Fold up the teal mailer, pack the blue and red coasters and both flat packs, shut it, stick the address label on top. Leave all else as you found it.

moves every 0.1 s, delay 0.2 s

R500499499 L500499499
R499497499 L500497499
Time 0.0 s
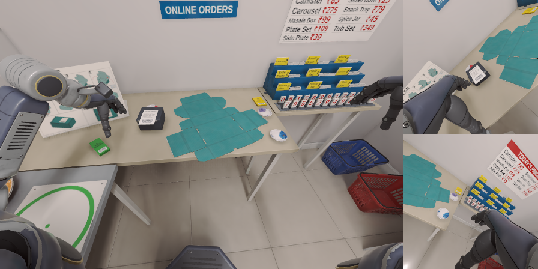C546 R622563333500600500504500600096t515488623i521606624m504606625r487607622l472604602e626560247 L425580343500600500496500400096t515512623i521394624m504394625r487393622l472396602e380575270 E502546

R499490499e500491501 L499490499e500491501
R500482499e500483501 L499482499e500483501
R500476498e500478502 L500476498e500478502
R499477498e500480502 L500478498e501480502
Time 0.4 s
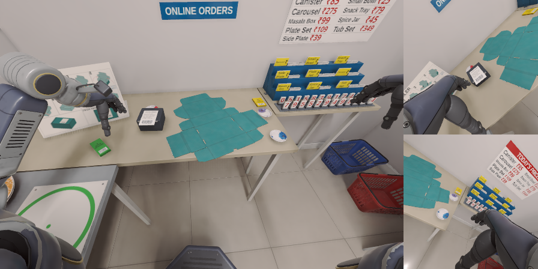C546 R622562333500600500504500600096t515488623i521606624m504606625r487607622l472604602e626560247 L425579343500600500496500400096t515512623i521394624m504394625r487393622l472396602e380576271 E502546

R499479499e500480501 L500480499e501481500
R499480499e500480500 L500481500e500480500
R500483499e500482500 L499483499e500482499
R500490499e500489499 L499490498e500489498
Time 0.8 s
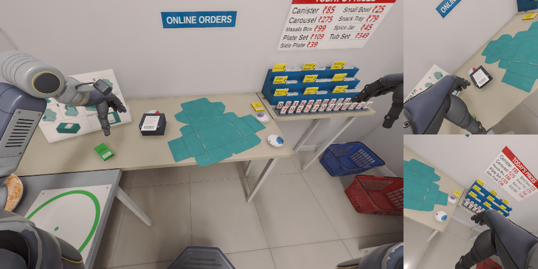C546 R621561333500600500504500600096t515488623i521606624m504606625r487607622l472604602e626560248 L425579343500600500496500400096t515512623i521394624m504394625r487393622l472396602e380575271 E502546

hold
hold
hold
hold
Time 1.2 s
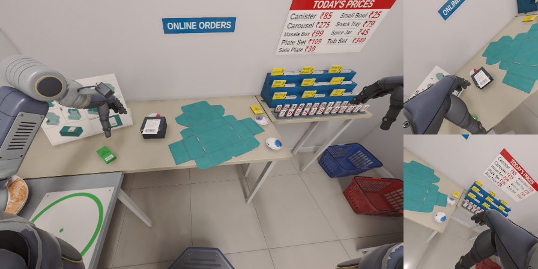C546 R622563333500600500504500600096t515488623i521606624m504606625r487607622l472604602e626560247 L425580343500600500496500400096t515512623i521394624m504394625r487393622l472396602e380575270 E502546

hold
L500499500
L502498502501500500500
L505496506503500499500e506504509
L508495511504501499500e510509514
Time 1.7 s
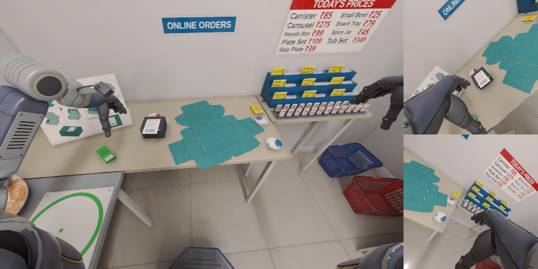C546 R622562333500600500504500600096t515488623i521606624m504606625r487607622l472604602e626560247 L425580343500600500496500400096t515512623i521394624m504394625r487393622l472396602e380575271 E502546

L512494515505501499500e513511518
L515492518506501498500e517512522
L518492521506501497500e522516525
L522494523506500497500e527517528
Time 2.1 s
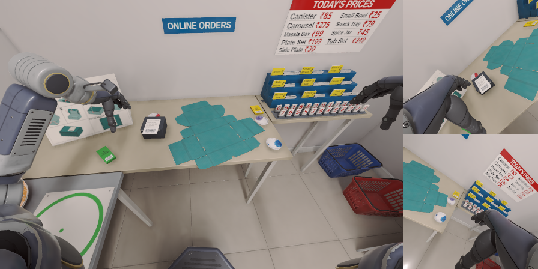C546 R622563333500600500504500600096t515488623i521606624m504606625r487607622l472604602e626560247 L429578348501600505495506400096t515512623i521394624m504394625r487393622l472396602e384578276 E502546

L525496523506500496500e532518528
L527498523505499496500e536520526
L529502523504499496500e541521524
L531507521502499496500e545522521
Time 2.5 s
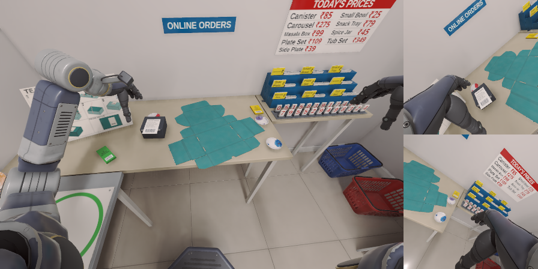C546 R622563333500600500504500600096t515488623i521606624m504606625r487607622l472604602e626560247 L437576358506599513495513401096t515512623i521394624m504394625r487393622l472396602e396586288 E502546

L532513518500498496500e547522517
L533519515499497497500e548522512
L534524511497498498500e549522507
L534529506495498499500e548520502
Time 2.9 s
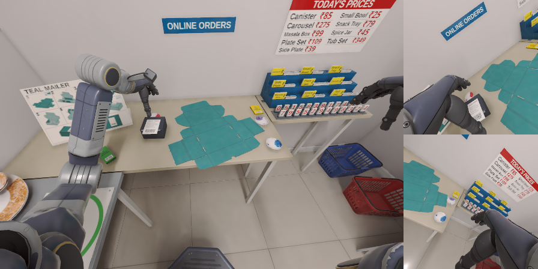C546 R622563333500600500504500600096t515488623i521606624m504606625r487607622l472604602e626560247 L453579369513598517498517401096t515512623i521394624m504394625r487393622l472396602e415595297 E502546

L533533502494498501500e546519497
L532535498493498502500e543517493
L529536494493499503500e538516490
L526536491493499504500e533514488
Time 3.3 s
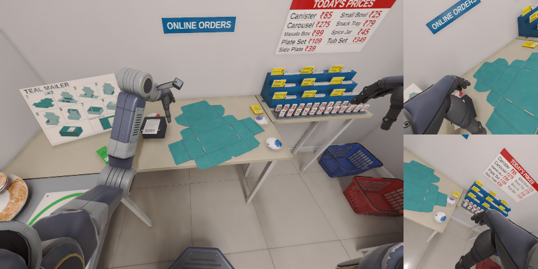C546 R621563333500600500504500600096t515488623i521606624m504606625r487607622l472604602e626560247 L468592372513599510501510400096t515512623i521394624m504394625r487393622l472396602e436604298 E502546

L522534489493499505500e529512487
L518530488494500505500e525510487
L515526488495500505500e520508488
L512520490496500504500e515506491
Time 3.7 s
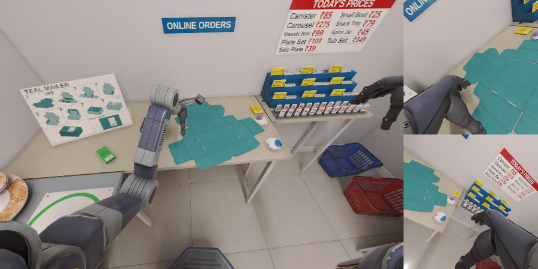C546 R621563333500600500504500600096t515488623i521606624m504606625r487607622l472604602e626560247 L479606369508600500503500400096t515512623i521394624m504394625r487393622l472396602e451611293 E502546

L508515492497501503500e510504493
L504510494498501502500e506502496
hold
hold
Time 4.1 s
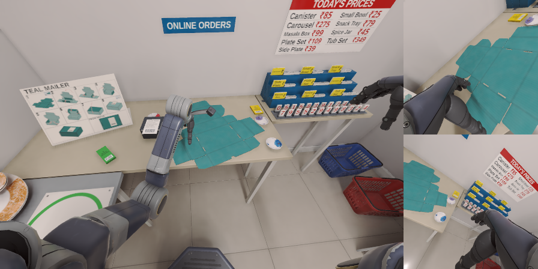C546 R621563333500600500504500600096t515488623i521606624m504606625r487607622l472604602e626560247 L486618364501600492503492400096t515512623i521394624m504394625r487393622l472396602e458614288 E502546

hold
L499499499
hold
L498499498
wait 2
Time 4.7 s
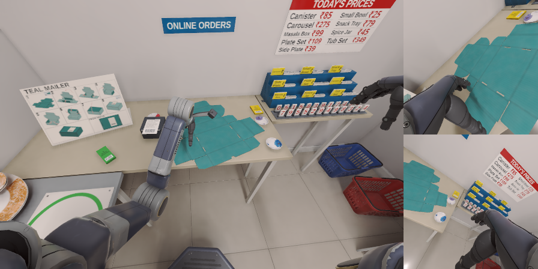C546 R621563333500600500504500600096t515488623i521606624m504606625r487607622l472604602e626560247 L486619364500600491502491400096t515512623i521394624m504394625r487393622l472396602e459614288 E502546

L499499499
R498499500
R497500505501499500500e499504506
R496502512503498499500e496514517
R493505520505498499500e493521525
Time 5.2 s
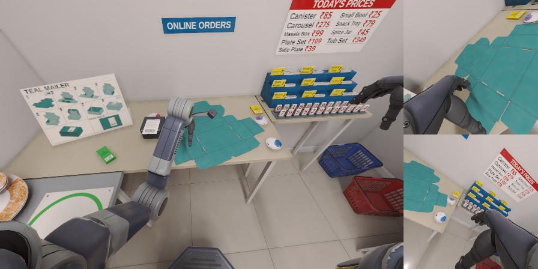C546 R621563333500600500504500600096t515488623i521606624m504606625r487607622l472604602e626560247 L486619364500600491502491400096t515512623i521394624m504394625r487393622l472396602e459614288 E502546

R491509528506498500500e489526530
R488515533506497500500e483533537
R485521535505498500500e477537539
R482530536503499500500e470539540
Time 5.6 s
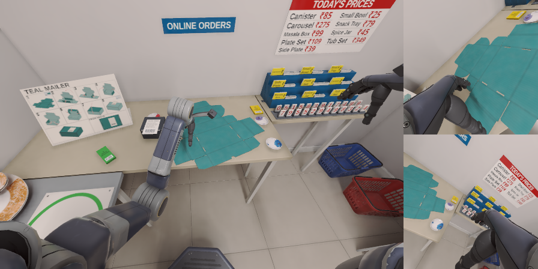C546 R619566343500600507501493600096t515488623i521606624m504606625r487607622l472604602e623569257 L486619364500600491502491400096t515512623i521394624m504394625r487393622l472396602e459614288 E502546

R479539534500499501500e463540538
R476547530498499501500e458540533
R474553524496500500500e455539526
R473556516493500500500e455535519
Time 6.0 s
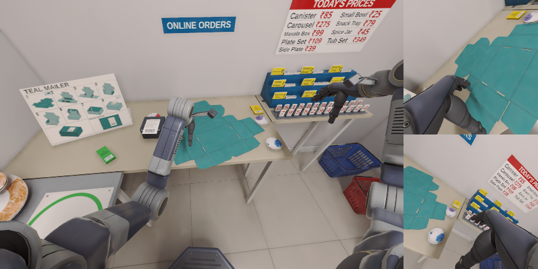C546 R610582361498599510498490599096t515488623i521606624m504606625r487607622l472604602e610585274 L486619364500600491502491400096t515512623i521394624m504394625r487393622l472396602e459614288 E502546

R473555509492500499500e459530512
R476551504492500498500e464525507
R480542499492499498500e471519503
R485531497494499498500e479512501
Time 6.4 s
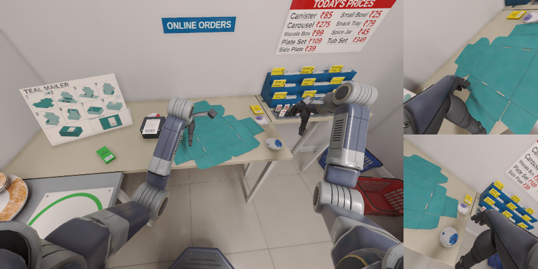C546 R599607367498600499498501600096t515488623i521606624m504606625r487607622l472604602e591601282 L486619363500600491502491400096t515512623i521394624m504394625r487393622l472396602e459614288 E502546

R491518497497500498500e488507500
R496506498499500499500e495502501
hold
hold
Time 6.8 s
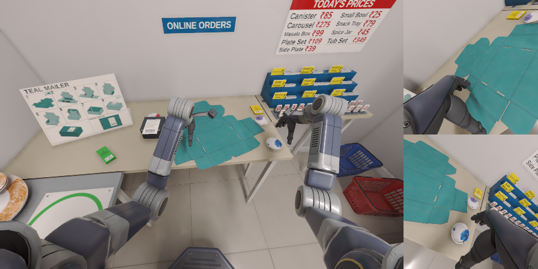C546 R594619366500600491498509600096t515488623i521606624m504606625r487607622l472604602e581608283 L486619363500600491502491400096t515512623i521394624m504394625r487393622l472396602e459614288 E502546

hold
hold
hold
R499498498
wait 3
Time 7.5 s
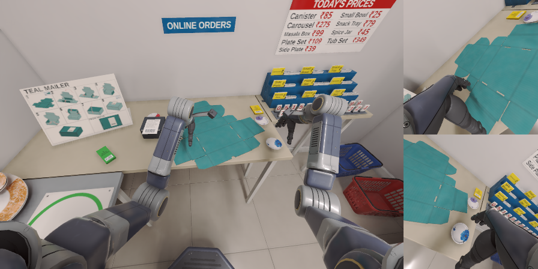C546 R594619366500600491497509600096t515488623i521606624m504606625r487607622l472604602e581608283 L486619363500600491502491400096t515512623i521394624m504394625r487393622l472396602e459614288 E502546

E498503
E493511
E489517
E490515
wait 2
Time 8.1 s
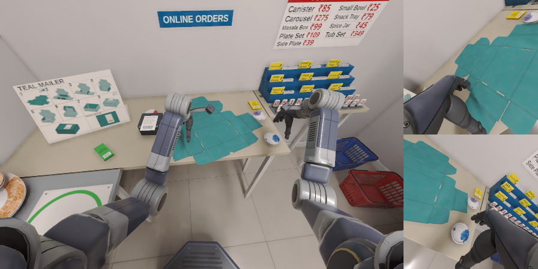C548 R592618368500600491496509600096t515488623i521606624m504606625r487607622l472604602e580608285 L484618364500600491504491400096t515512623i521394624m504394625r487393622l472396602e458614287 E502548

hold
hold
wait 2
B500499501
B500493508
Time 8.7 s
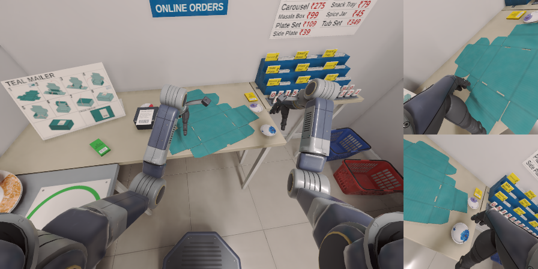C550 R588617371501600491493509599096t515488623i521606624m504606625r487607622l472604602e578607288 L480617364501600491507491401096t515512623i521394624m504394625r487393622l472396602e456613287 E500550

B501482522
B503469537
R503501499 B504458549
B504450557
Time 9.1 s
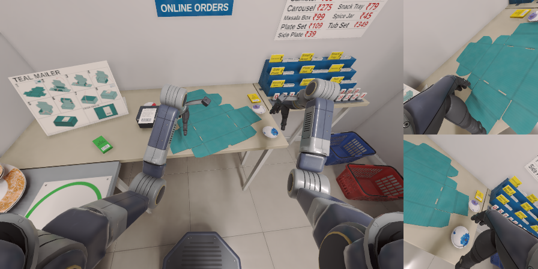C550 R588617371501600491493509599096t515488623i521606624m504606625r487607622l472604602e579607286 L481617364501600491507491401096t515512623i521394624m504394625r487393622l472396602e457613288 E500550

B505446563
B506445565
B506448563
B505453556
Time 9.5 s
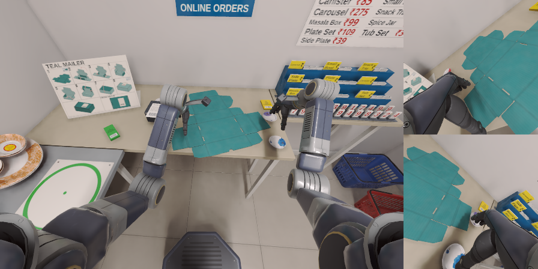C550 R587617371500600491493509599096t515488623i521606624m504606625r487607622l472604602e578607288 L480617364501600491507491401096t515512623i521394624m504394625r487393622l472396602e456613287 E500550

B504461547
B502471534
B501484520
hold
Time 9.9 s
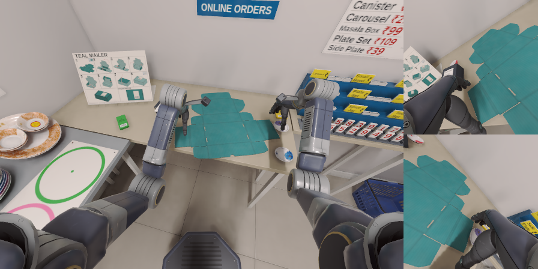C550 R587618371500600491493509599096t515488623i521606624m504606625r487607622l472604602e576607286 L479617364500600491507491401096t515512623i521394624m504394625r487393622l472396602e454613287 E500550

hold
hold
hold
R503500499
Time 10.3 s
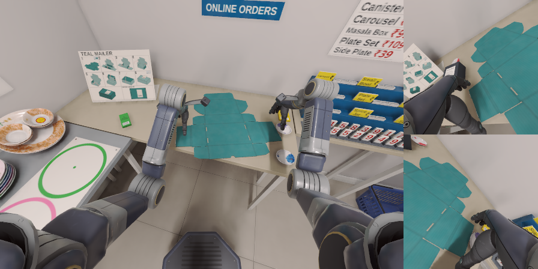C550 R587617371501600491493509599096t515488623i521606624m504606625r487607622l472604602e578607288 L480617364501600491507491401096t515512623i521394624m504394625r487393622l472396602e456613287 E500550

hold
hold
hold
hold
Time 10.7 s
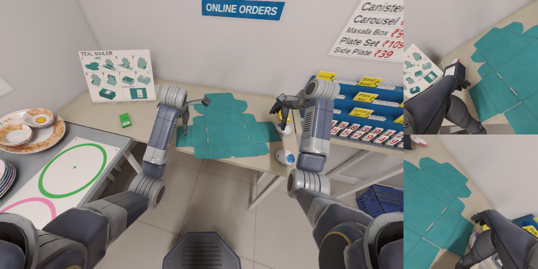C550 R587617371500600491493509599096t515488623i521606624m504606625r487607622l472604602e578607287 L480617364501600491507491401096t515512623i521394624m504394625r487393622l472396602e456613287 E500550

R500519498 L500520498
R501539497 L501539497
R501545497 L502545496
R501540497 L501541497
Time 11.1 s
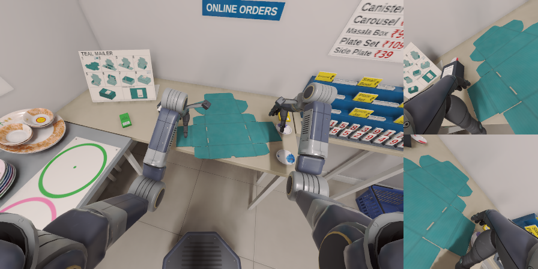C550 R588624371501600491493509599096t515488623i521606624m504606625r487607622l472604602e578608286 L481624364501600491507491401096t515512623i521394624m504394625r487393622l472396602e456614285 E500550

R500531497 L500532497
R499521498 L499521498
R499510499 L499511499
hold
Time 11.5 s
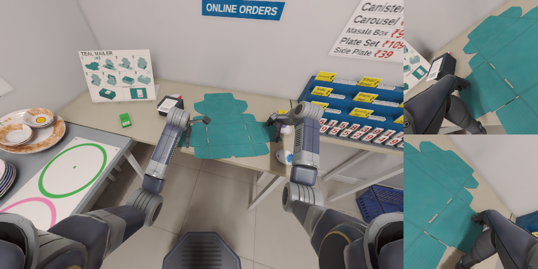C550 R588640370500600491493509599096t515488623i521606624m504606625r487607622l472604602e575614280 L481640363501600491507491401096t515512623i521394624m504394625r487393622l472396602e454620277 E500550

hold
hold
R499501499 L499501499
R499505499 L499505499
R499507499 L500507499
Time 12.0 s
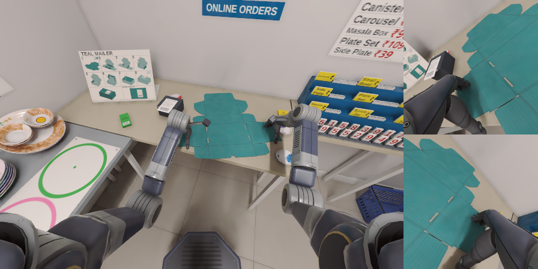C550 R588641370501600491493509599096t515488623i521606624m504606625r487607622l472604602e574615279 L481642363501600491507491401096t515512623i521394624m504394625r487393622l472396602e454621276 E500550

R499506500 L500507499
R499504500
L499501499
R500500499 L499501499
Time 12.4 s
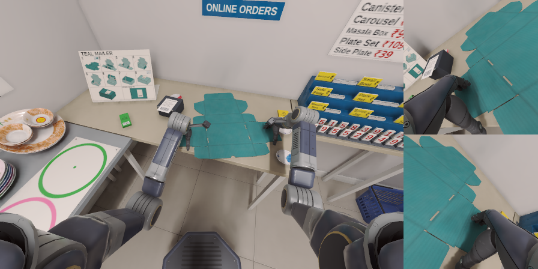C550 R588645370501600491493509599096t515488623i521606624m504606625r487607622l472604602e574616278 L481645363501600491507491401096t515512623i521394624m504394625r487393622l472396602e454621275 E500550

R500501498
R496502496 L496501499
R490502492500502500500 L491500499500502500500
R485503487500503500500 L485501499500503500500
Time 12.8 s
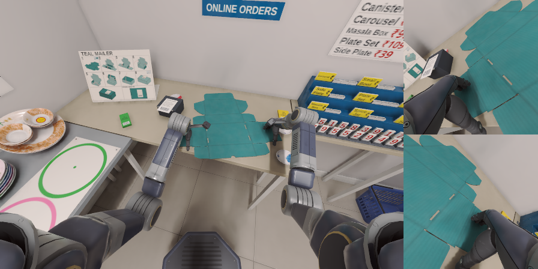C550 R588645370501600491493509599096t515488623i521606624m504607625r487607622l472604602e573616278 L481645363501600491507491401096t515512623i521394624m504394625r487393622l472396602e454622274 E500550

R482503484499504500500 L482501499500503500500
R480502484499504500500m501497501 L481502499500504500500
R480502484499503500500 L481502500500504500500
R480502483498503500500m501496501 L481502500500504500500
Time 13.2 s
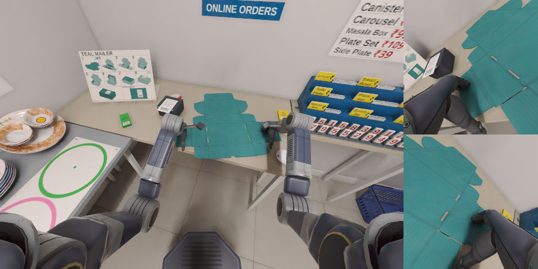C550 R582646366500600492499508600096t515488623i521606624m503609625r487607622l472604602e570620274 L475646363500600492502492400096t515512623i521394624m504393625r487393622l472396602e452622273 E500550

R480502483498504500500m502496501 L481503499499504500500
R481502483499504501500 L483502498499504500500
R483502483499503501500m502496501 L485502497499504500500
R485502483498503500500m502496501 L487502497499503499500
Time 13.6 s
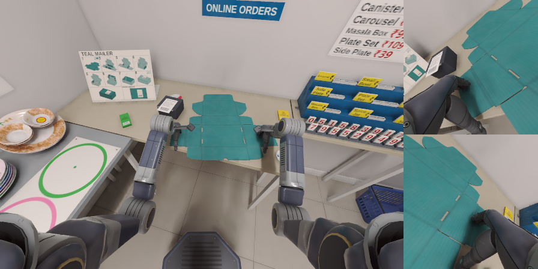C550 R574646359500600493505507600096t515488623i521606624m503608625r487607622l472604602e566624268 L467646364499600492496492400096t515512623i521394624m504393625r487393622l472396602e449623272 E500550

R486502483498503500500 L488503496499503500500m500502501
R487502482498503501500m502495501 L490503495499504500500m499502501
R489502480498503501500 L492503494498504500500
R491502479498503500500 L494503493498503500500m500503501
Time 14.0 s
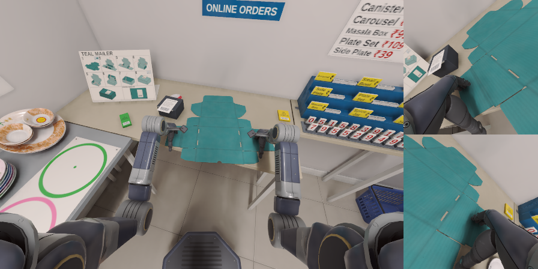C550 R569646352500600493510507599096t515488623i521606624m504607625r487607622l472604602e562627261 L461646363499600493490493401096t515512623i521394624m504392625r487393622l472396602e447624271 E500550

R492502478498503500500 L495503491498503500500m500504501
R494502476498503501500 L497503489498504500500
R495501476499503501500m500496501 L499503488498504500500m500506502
R497501476499503500500 L500503488498503500500
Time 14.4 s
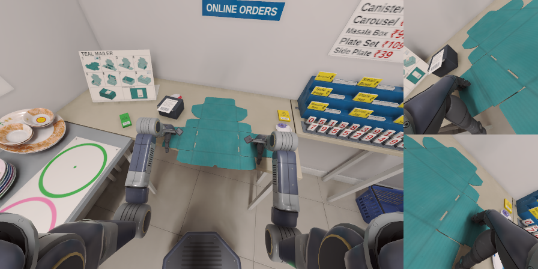C550 R566646345499600493515507599096t515488623i521606624m505607625r487607622l472604602e559629254 L459646361499600493486493401096t515512623i521394624m503391625r487393622l472396602e446625269 E500550

R498501475498503500500 L502503487498503500500m501507502
R499501475498503501500 L503503486498504500500m502507501
R499501475499503501500 L503504485498504500500
R499501475499503500500m500498501 L502503485498503500500m502506501
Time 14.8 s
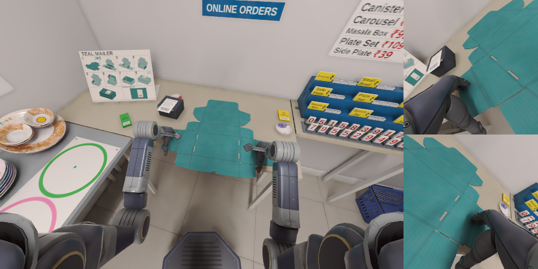C550 R564646333499600493520508598096t515488623i521606624m505605625r487607622l472604602e555630245 L459646356499600494480493402096t515512623i521394624m503392625r487393622l472396602e446626265 E500550

R499501476499503500500 L502503486497503500500
R499501482499503500500m499499501 L502503489
R500501491m499499500 L502503494498501500500
L501503497m501504501
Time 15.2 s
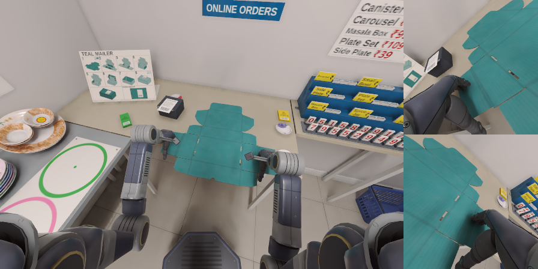C550 R564646324498600493525507597096t515488623i521606624m505605626r487607622l472604602e551630236 L460646351498600493476493403096t515512623i521394624m504394625r487393622l472396602e446627262 E500550

hold
hold
hold
R498502499m499499500 L499502498
R495502500 L496503499m500503501
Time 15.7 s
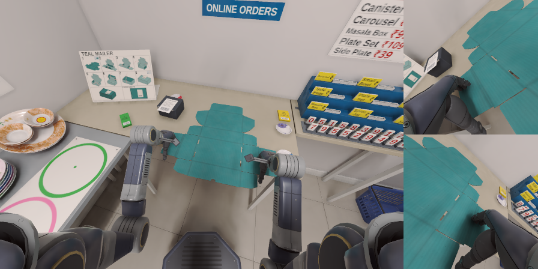C550 R564646322498600493525508596096t515488623i521606624m504606625r487607622l472604602e550630234 L460646350498600494475493403096t515512623i521394624m504395625r487393622l472396602e446628261 E500550

R492502501 L493503500m500503501
R491502502m501500500 L491503501
R493502501 L493503501m498502501
R496502500m502500501 L496503500
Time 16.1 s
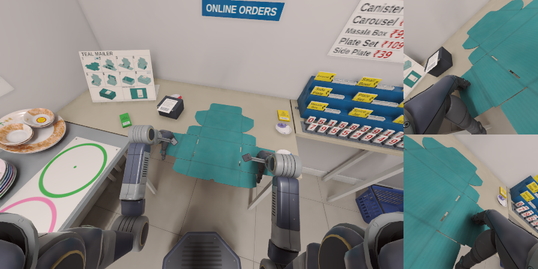C550 R562646323499600493526507596096t515488623i521606624m502605625r487607622l472604602e550630234 L458646351498600493475493404096t515512623i521394624m506395626r487393622l472396602e445628261 E500550

Lm498501500
Lm497500500
Rm502500501
hold
R498502500498499501500m503500500 Lm498500501
